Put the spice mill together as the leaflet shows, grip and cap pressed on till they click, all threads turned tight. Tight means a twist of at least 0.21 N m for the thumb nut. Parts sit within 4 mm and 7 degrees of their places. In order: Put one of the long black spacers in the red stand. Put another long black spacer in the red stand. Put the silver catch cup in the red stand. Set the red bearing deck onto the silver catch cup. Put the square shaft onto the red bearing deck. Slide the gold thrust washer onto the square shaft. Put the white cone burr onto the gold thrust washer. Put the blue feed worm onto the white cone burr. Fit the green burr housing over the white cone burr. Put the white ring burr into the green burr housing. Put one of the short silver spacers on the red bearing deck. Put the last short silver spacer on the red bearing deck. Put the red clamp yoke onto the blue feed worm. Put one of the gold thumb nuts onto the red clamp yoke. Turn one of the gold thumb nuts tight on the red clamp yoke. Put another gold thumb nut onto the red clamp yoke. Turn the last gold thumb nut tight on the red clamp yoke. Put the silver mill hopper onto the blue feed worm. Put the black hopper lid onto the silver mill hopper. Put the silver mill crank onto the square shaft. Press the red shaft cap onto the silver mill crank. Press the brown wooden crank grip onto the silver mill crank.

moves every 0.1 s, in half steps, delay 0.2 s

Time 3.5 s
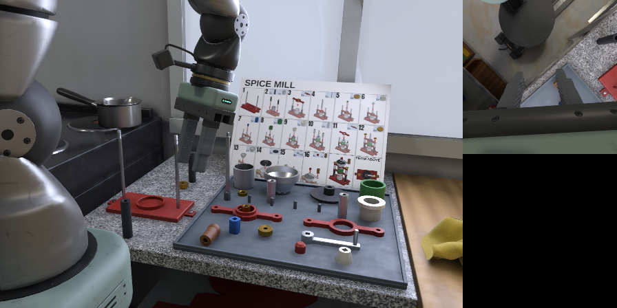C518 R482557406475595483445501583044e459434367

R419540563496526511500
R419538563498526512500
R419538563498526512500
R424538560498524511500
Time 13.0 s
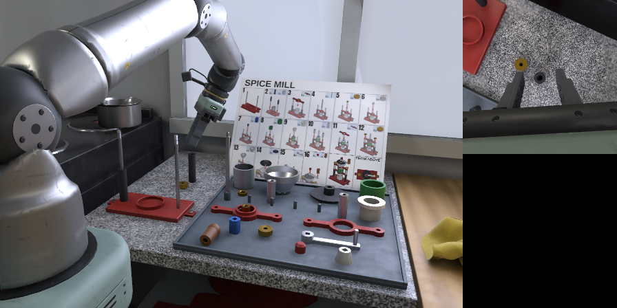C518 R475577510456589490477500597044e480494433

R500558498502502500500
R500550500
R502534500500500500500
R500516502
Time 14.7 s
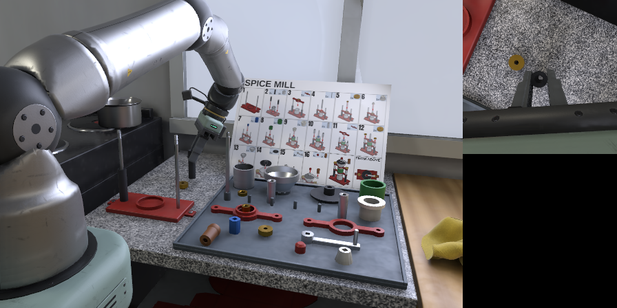C518 R475587509456589490478500598019e481499434

R497412454e505416453
R497420440
R495428428
R492438420
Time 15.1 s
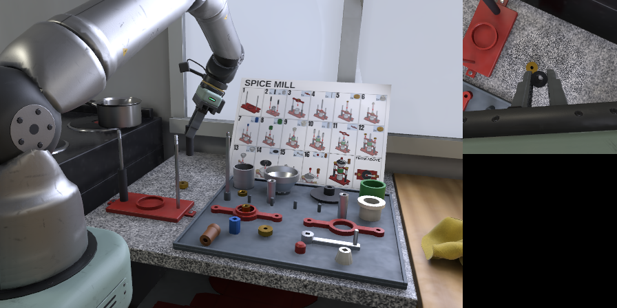C518 R474566501456589491478499598019e481476423

R493446416
R493448414
R492448412
R494448412
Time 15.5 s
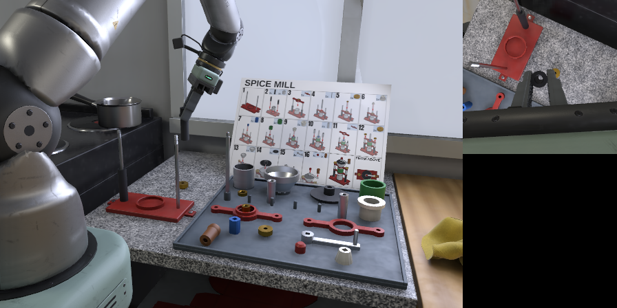C518 R473554485456589491478499598019e479462411

R495454418
R496474436
R495492458498498500500
R499500482
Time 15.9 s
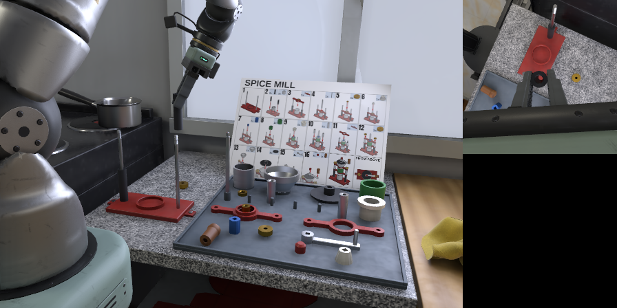C518 R471543466456589491478499598019e474448395

R501500496
hold
hold
R500510498
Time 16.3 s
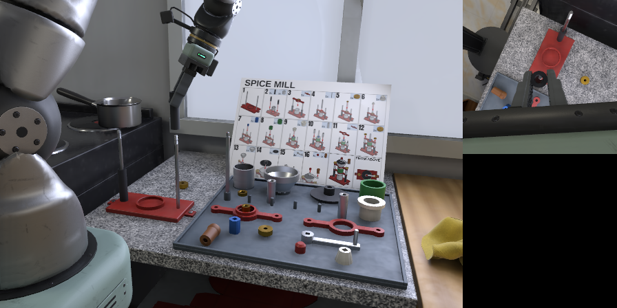C518 R471542460456589490478500597019e472445391

R499518496
R500518498
R500518500
R500530500
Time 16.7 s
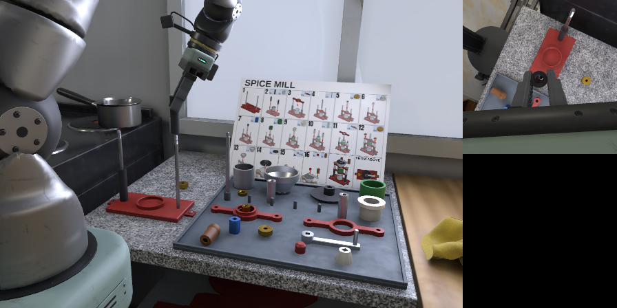C518 R471544460456589490478500597019e472445392

R500546500
R500562500
R500574500502500500500e530528524
R500580500
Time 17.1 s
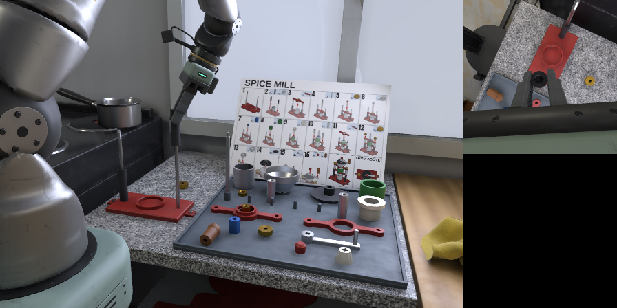C518 R471552460456589490478500597019e474448395

R500578500
R498578500
R500578500
R500576500
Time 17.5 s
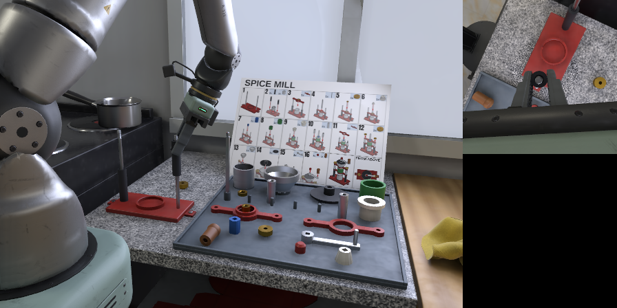C518 R471572460456589490478499597019e482457403

R500568500
R500548500
R500528500
R500512500
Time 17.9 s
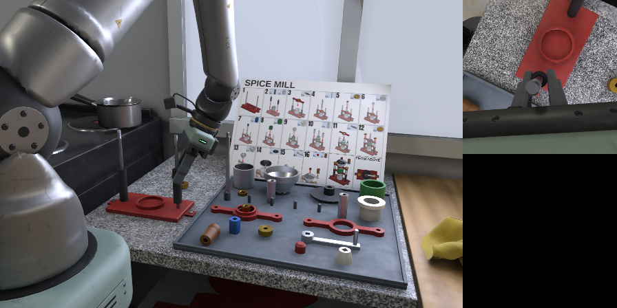C518 R471586460456589490477500597019e486463408

hold
hold
R498500500500500502540
R498500500500500502540
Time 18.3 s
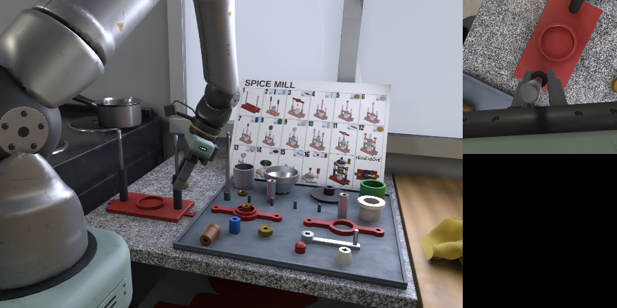C518 R471588460456589490478499597019e487465410

R500500500500500500540
R502500500500500500521
hold
hold
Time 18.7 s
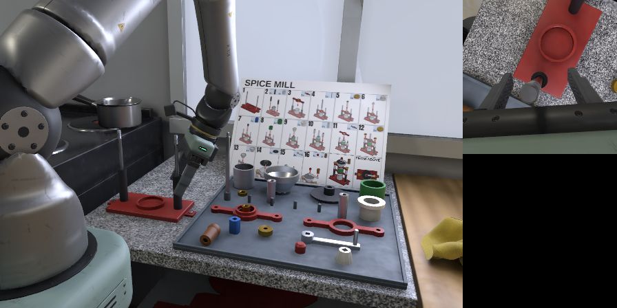C518 R471588460456589491477499597080e487466410

R498492500
R500476500
R502450502
R505424503500500498500
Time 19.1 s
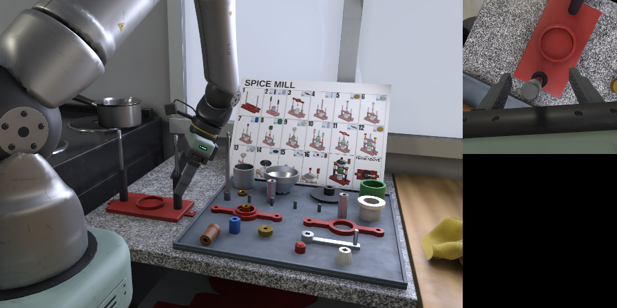C518 R471587460455589490477499597080e487465409

R512410510501498496500
R524408523501496492500
R540420536502492488500
R557438552505488481500
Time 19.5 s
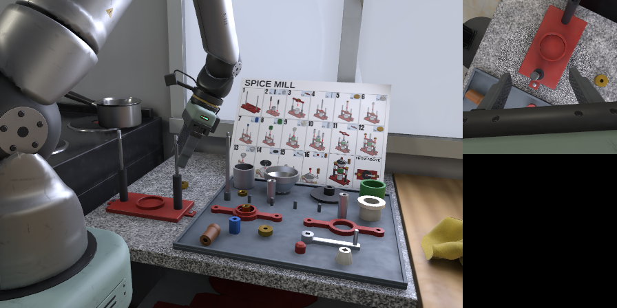C518 R473570462458590491477499597080e482457404

R568458562506488477500e499512516
R576478569506486475500
R580494572508486474500
R579508575510486474500
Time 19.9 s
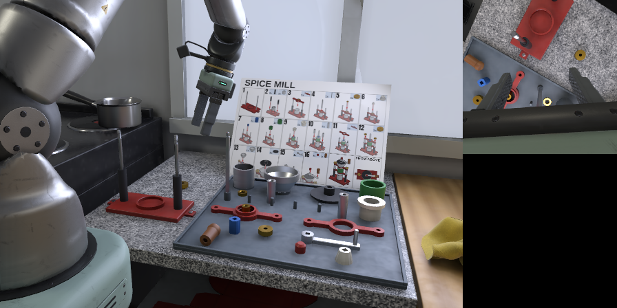C518 R486557474473596491468499595080e478455404

R574528571510486476500
R569552564511486478500
R554572550509488482500
R538588535506494487500
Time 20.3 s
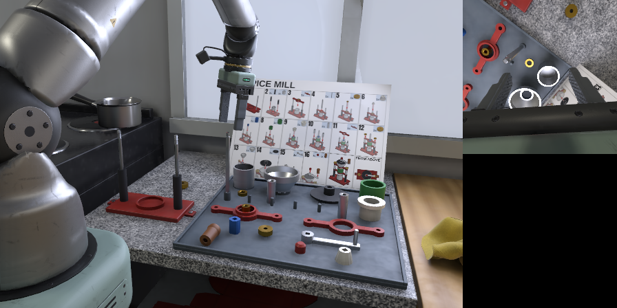C518 R505562491493600497457500590080e481467416

R520586521505496491500
R510570511
R502544502
R500522500
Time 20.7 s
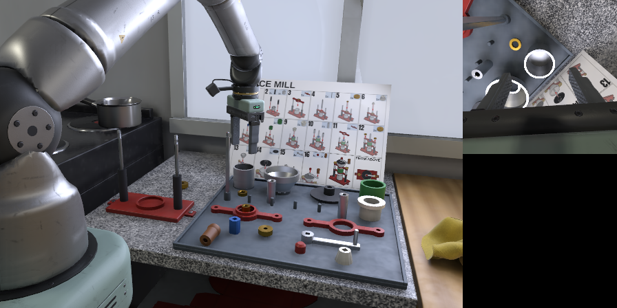C518 R510578497500600500453500588080e482476422

hold
hold
hold
R500514500
R500528498
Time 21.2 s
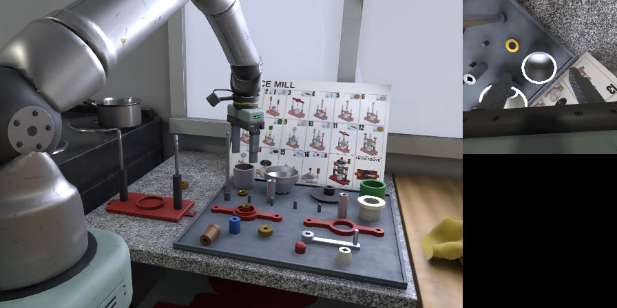C518 R511582497500600500453500588080e483479423

R500546498
R500554500
R500548500
R500532500
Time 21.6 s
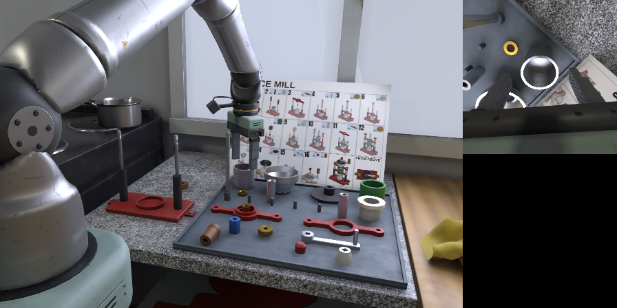C518 R511588497500600500453500588080e484482425

R500516500
hold
hold
hold
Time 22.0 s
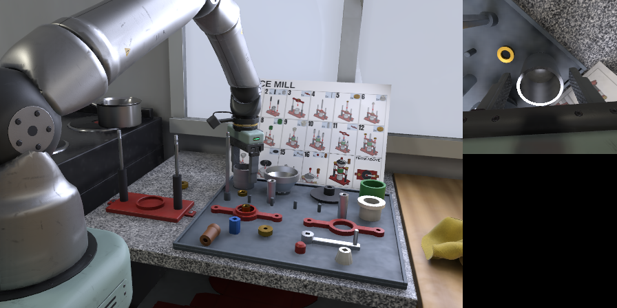C518 R511596497500600500453500588080e484486427

R500500500500500500460
R500500500500500500460
R500500500500500500460
R500500500500500500490
R500490500500500500490
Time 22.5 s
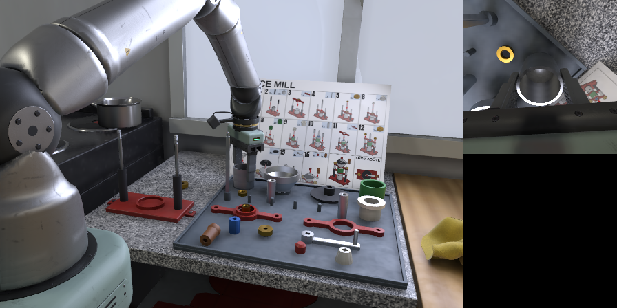C518 R511596497500600500453500588055e484486427

R500472500500500500490
R498446498e499468482
R493422495
R484408490
R471404484
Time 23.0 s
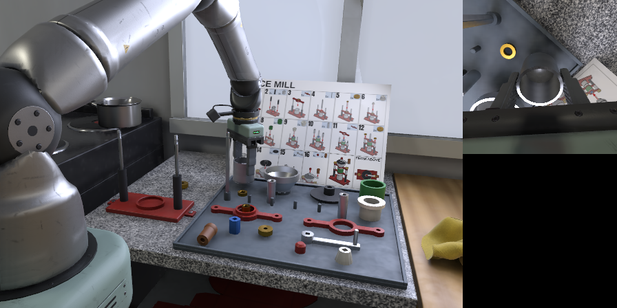C518 R510590497500600500453500589056e484482425

R456410477
R442420469
R431434462
R424446457
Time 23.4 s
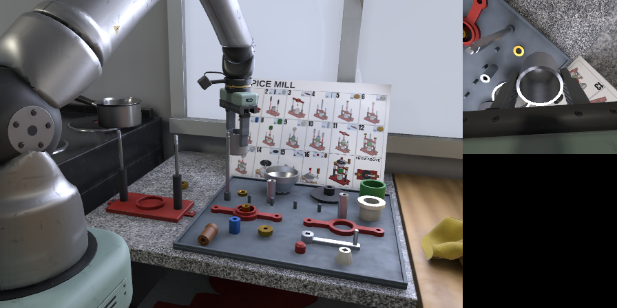C518 R504569493500600501453500589056e479468417

R418456454
R414464453
R412470453
R412476453
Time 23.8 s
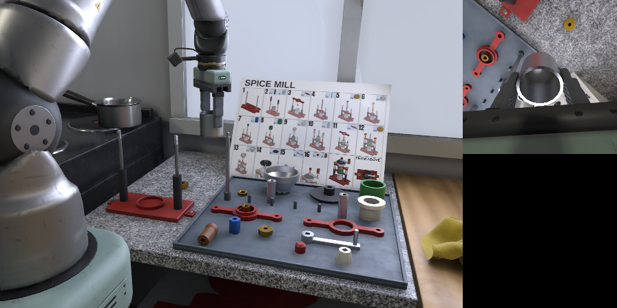C518 R488557484500600501454500589056e468453407

R412490453
R413512451
R425542459
R445572470e495508519
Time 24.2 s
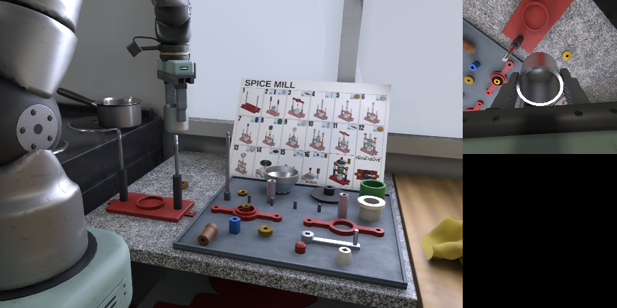C518 R468552473500600501454500589056e458444397

R467592483
R485600492
R495598497
R500592498
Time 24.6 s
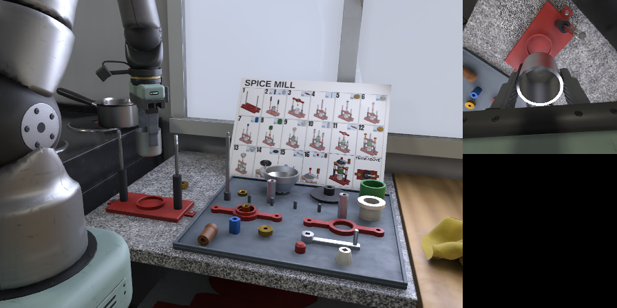C518 R455566466500600500454500589056e456445401

R500576500
R498548500
R500524500
hold
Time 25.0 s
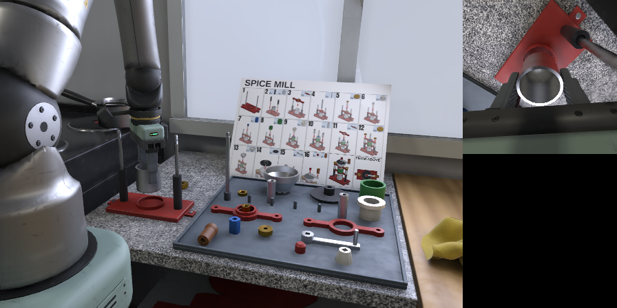C518 R455587466500600500454500589056e457454413

hold
hold
hold
R500508500
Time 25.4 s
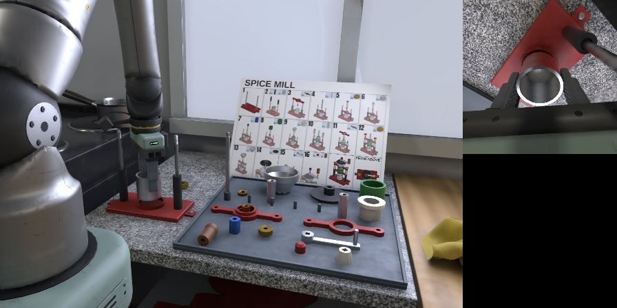C518 R455590466500600500454500589056e457456415

R500516498
R502518500
R502514500
R500512500
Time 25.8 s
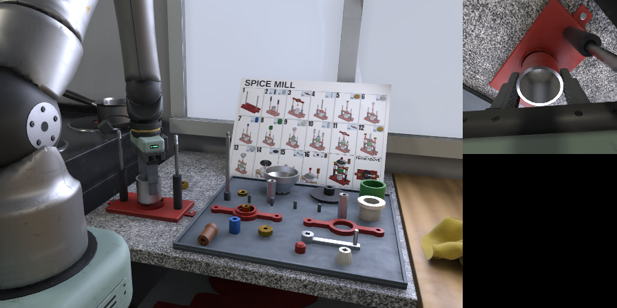C518 R455593465500600500453500589056e457458417

R498510500
R500506500
R500502500
hold
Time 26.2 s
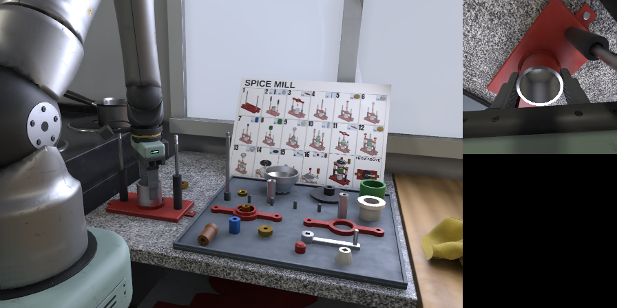C518 R455595465500600500453500589056e457459418

hold
R500502500500500502522
hold
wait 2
R500490500
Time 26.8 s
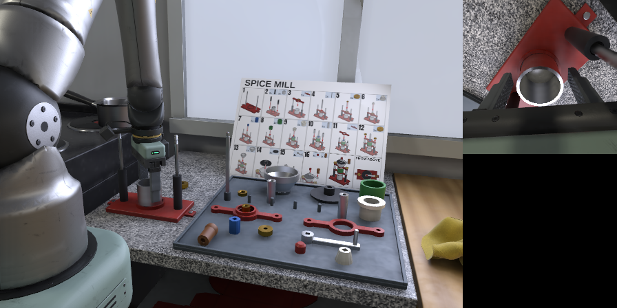C518 R455595465499600500454499589078e458459418

R500476500
R502454500
R504430499
R515416496500506500500
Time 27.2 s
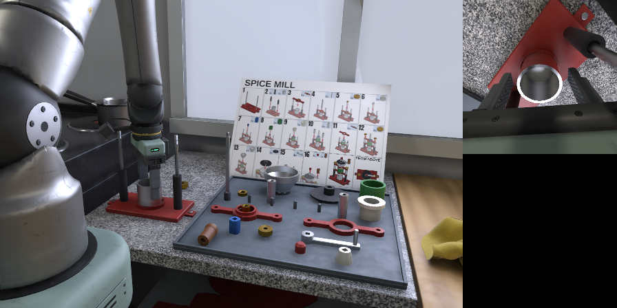C518 R455593466499600500453499589078e458458417

R535416492500516500500
R557438489498524500500e517472453
R572472485498530500500e526488472
R582502483500532500500
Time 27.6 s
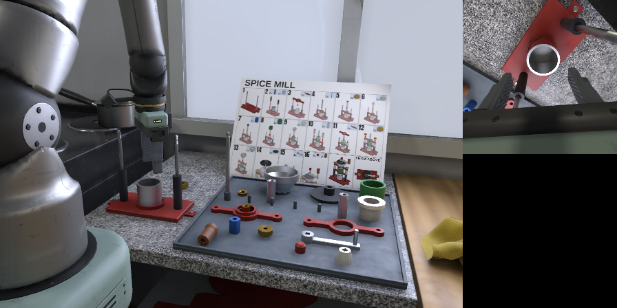C518 R459575465499600501459499591078e457448405

R582520481500534500500
R582528481500534498500
R582532483500534498500
R584534483500534500500
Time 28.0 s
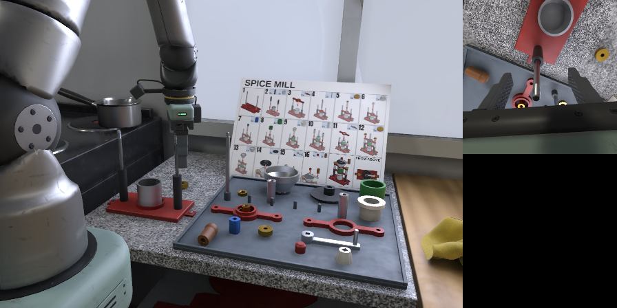C518 R476574461499600501482499598078e464448402

R584534483500534500500
R582532481500534500500
R580532481500532500500
R567532485500528498500
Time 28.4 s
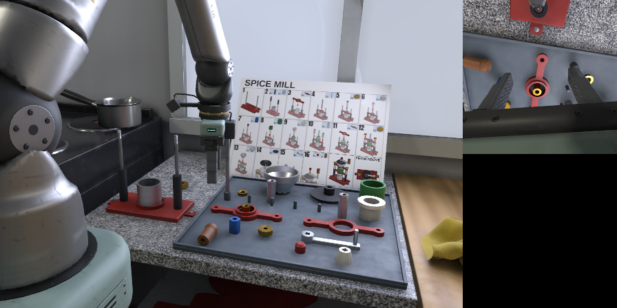C518 R495581457499600500508500600078e471452405

R545532491500518498500
R522524497500510500500
R510510498
hold
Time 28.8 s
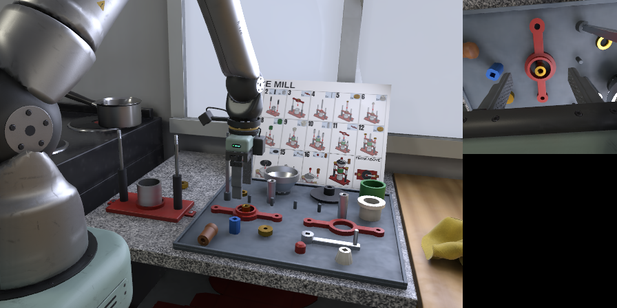C518 R509588454500600500528500596078e479458407

hold
hold
R500512500
R500528498500498500500
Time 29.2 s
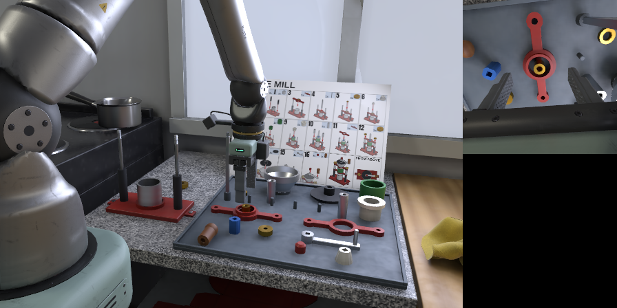C518 R510589454500600500530500595078e480459408

R502542498
R500550498500498500500e521530517
R500544500e519528515
R500530500e510518513
